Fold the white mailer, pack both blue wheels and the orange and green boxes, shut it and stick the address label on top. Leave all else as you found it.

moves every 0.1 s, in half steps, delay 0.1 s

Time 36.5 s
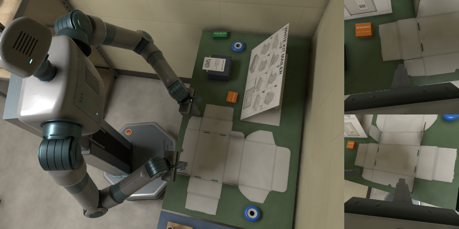C568 R458847318531593522482528406000e363811270 L473864387525597493477499403000e410800462

R500604510
R497586500
R497560500
R497538500
R497530500
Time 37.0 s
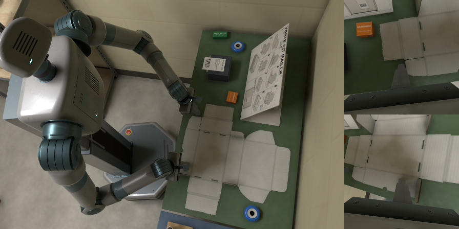C568 R458864320530592524482530406000e359811273 L473864387525597494478500403000e410800462

R498520499
hold
hold
hold
hold
hold
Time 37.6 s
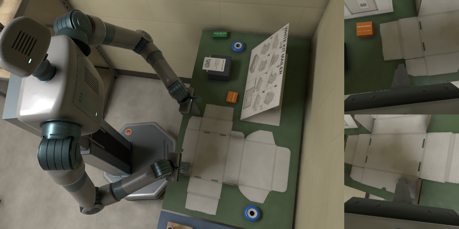C568 R458866320531592524482530406000e358811273 L473864387525597494478499403000e410800462

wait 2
L500508497
L498516499
L498516499
L498508499
L497502488
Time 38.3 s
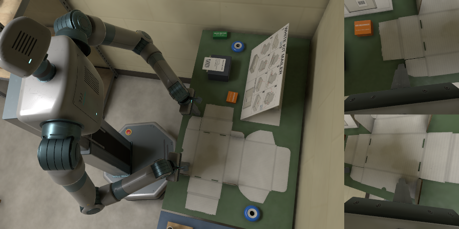C568 R458866320531592524482530406000e359811273 L473866387525597494478499403000e409800462

L495500479
L495498479
L497496488
L497488488496502499500
L497476488490502500500e504492515
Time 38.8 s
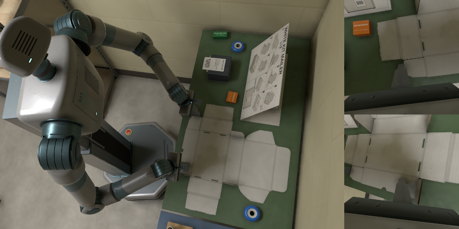C568 R458866320531592524482530406000e359811273 L473866386525597495478500403000e410801460

L496464485483502503500
L494458481480502503500
L494452474477504505500
L493450465475504507500
L489448453473504507500
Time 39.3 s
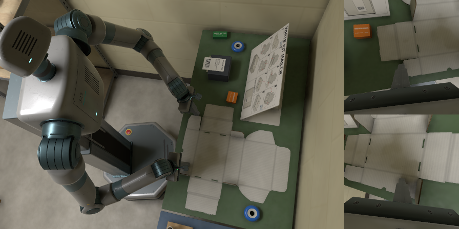C568 R458866320531592524482530406000e358811273 L472858383522596482476488404000e410799465

L487452442474504506500
L485460428480502503500
L482470418487502501500
L481486413
L481504413
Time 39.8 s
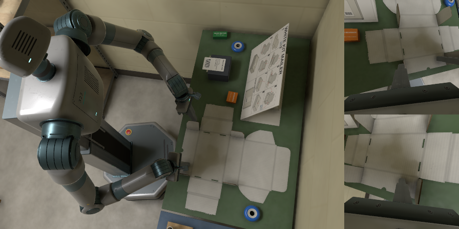C568 R458866320531592524482530406000e359811273 L470849371519594470475475406000e411799462

L484524420500500500500
L485538428
L487550442
L491556454
L493556465
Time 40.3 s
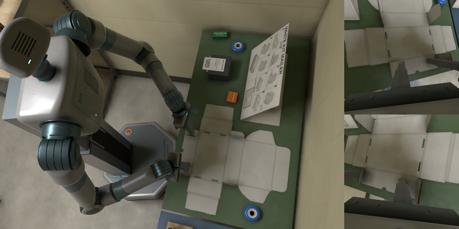C568 R458866320531592524482531406000e358811273 L466856354519593470475475406000e411805447

L493548473
L494536484e497504488
L496524492
L500512497
R500508500 L499502502
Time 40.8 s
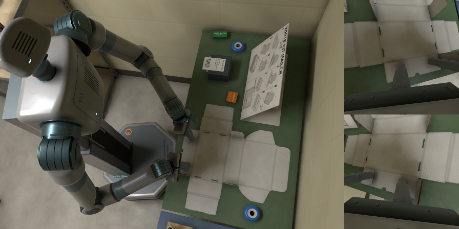C568 R458866320531592524482530406000e359811273 L465863351519593470475475406000e410806444

R506478502 L501480508
R520448507 L503458517
R550444519500500500500 L507440532
R578462531500500503500 L505436548
R598488538501498506500 L501444577501498496500
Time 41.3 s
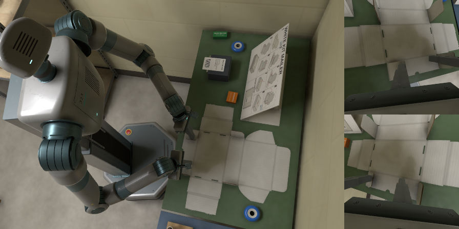C568 R465859322530592524482530406000e367813276 L466855355519593470475475406000e411805448

R607500540501498506500 L489458598503498490500
R599512537501500506500 L458482593506496477500
R586524532 L426504570508494464500
R554532521500500503500 L413526526509494460500
R526532509 L424536493508494464500
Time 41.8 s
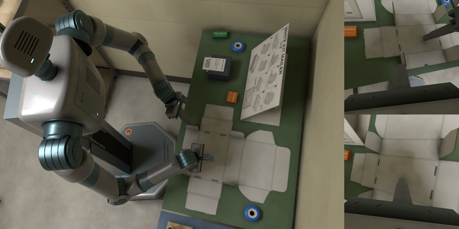C568 R484862329526593525481530406000e386814282 L460852371533591473474481405000e402803462

R506530502 L454530479506496475500
R501530498
R498522499 L493506495
L498502499
hold
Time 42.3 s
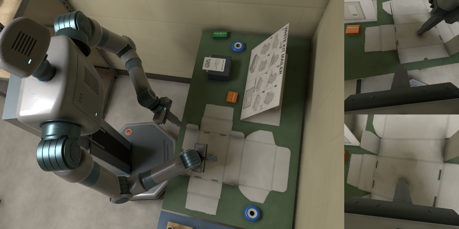C568 R486866330526593525482530407000e390813284 L451856369546586477474488404000e386807462

hold
hold
hold
L508498499e514498500
L517498497
R494516501 L525494496
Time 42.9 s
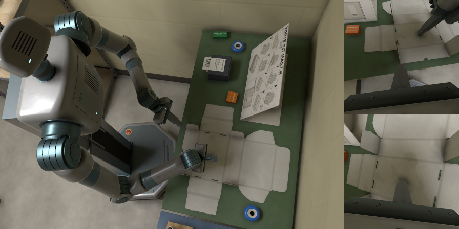C568 R486866330526593525481530407000e390814284 L452856369546586477474488404000e387807461

R490518503 L523492495500500503500
L523484495
L522480493501500506500
L525476493501500506500
L535470493501500508500
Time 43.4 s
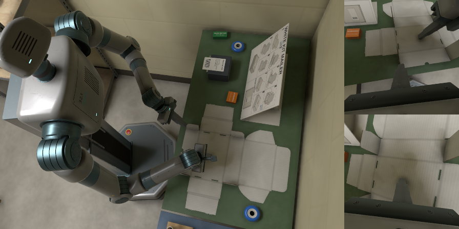C568 R486866330527593525482530406000e389814284 L457854368544587477475488404000e392807460

L540472492501500508500
L549472490501500508500
L553478488501500508500
L554484490501500508500
L554492490502502511500
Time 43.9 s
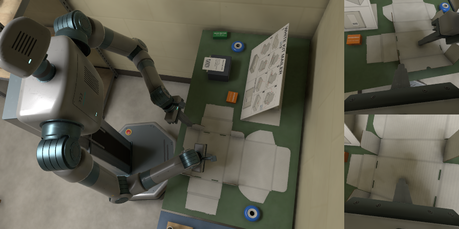C568 R486866330527593525482530406000e389814284 L466848366538590478475487404000e402806455

R488518503 L553496491504502515500
L553502491504502518500e571480470
L551506490504500522500
L550510492505502523500
L547514492504502525500
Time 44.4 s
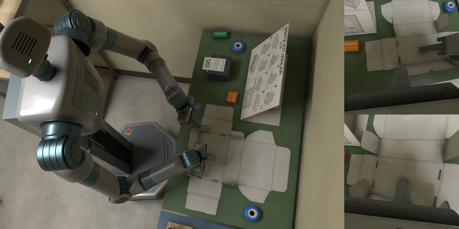C568 R486866330527593525482530406000e388814284 L478847363525595480476486404000e418802447

L545516493504502525500
R490510503 L542520493505502523500
R496472499 L528520495
R503430492499498504500 L514518498503500507500
R524404466494500508500 L502514501
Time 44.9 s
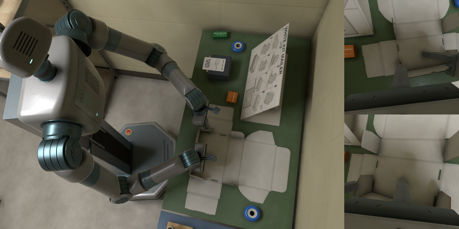C568 R486865330526593525482530406000e389814284 L486850361511598483477486404000e428798440

R543402437490500515500
R557422410485500521500
R566434397483498524500
R568440391480498525500
R567444393480498525500
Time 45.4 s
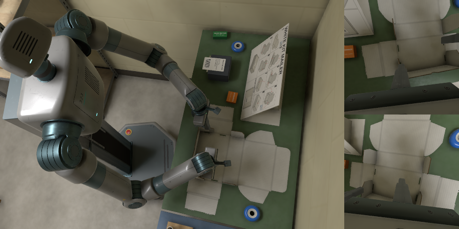C568 R496847314515598517479519404000e406809279 L486850361511598483477486404000e428798440

R561456404482498532500e626430467
R558470419485498538500e632416464
R550488440489498543500e631404468
R540502457491500543500e620404480
R523504475495500531500e582430492
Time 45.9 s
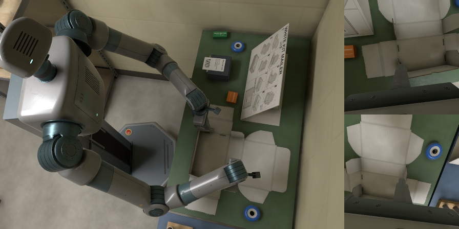C568 R509841296485599505478502402000e438789269 L486850361511598483477486404000e428798440

R510502490
hold
L496510502500500500500
hold
hold
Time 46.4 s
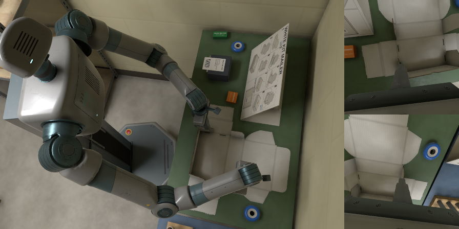C568 R510841294478597505478500402000e443785269 L486850361511598483477486404000e428798440

R500498500500500500532
hold
R497498500
hold
hold
hold
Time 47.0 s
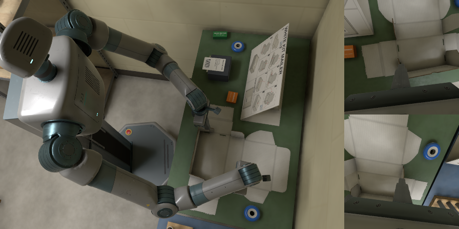C568 R510841294478597505478500402009e443785269 L486850361511598483477486404000e428798440

hold
hold
R496516502e501498496
R488546503500502500500e494502488
R480574503e484510491
R475588504
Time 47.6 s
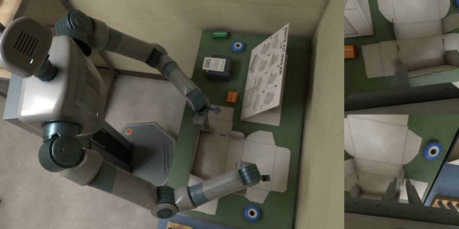C568 R510844294478597505478500402032e443785268 L486850361511598483477486404000e428798440

R478582504
R482564504
R489540505
R493520503
hold
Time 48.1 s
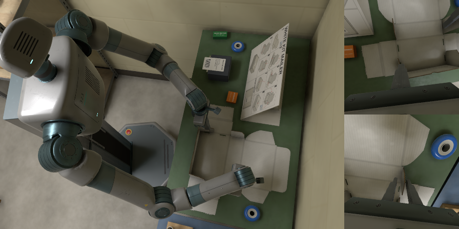C568 R506859295478597505477500403032e439788269 L486850361511598483477486404000e428798440

hold
hold
hold
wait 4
R497498500500500500468
hold
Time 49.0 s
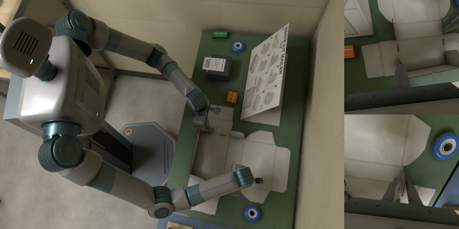C568 R506861295478597505477500403027e439789269 L486850361511598483477486404000e428798440

hold
hold
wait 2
R497496500499500492500
R494492501495500477500
R492490501491500464500
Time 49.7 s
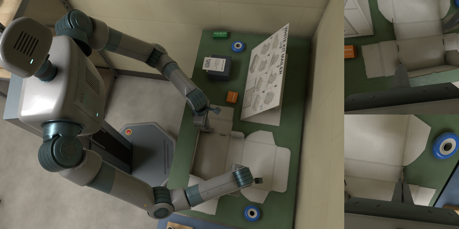C568 R505861295480598505477500403002e438789268 L486850361511598483477486404000e428798440

R489488502490500459500
R486488502491500457500
R488490503490500456500
R488490503491500454500
R488490503491498454500
